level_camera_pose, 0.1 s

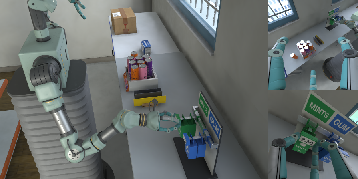R 164 845 932, 98 20 9, 9 -1 -100, 33, tips 0 -48 149, 6 12 147, -6 12 147. L -300 498 1592, 75 58 -34, -15 -34 -93, 142, tips 0 82 147, 71 -41 147, -71 -41 147. Base. Camera 1047, -2 57 82, 100 4 0
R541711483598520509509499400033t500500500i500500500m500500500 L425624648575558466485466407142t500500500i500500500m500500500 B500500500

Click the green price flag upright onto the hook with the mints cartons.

R544712483598520508509499400018t500538489i490476488m510475488
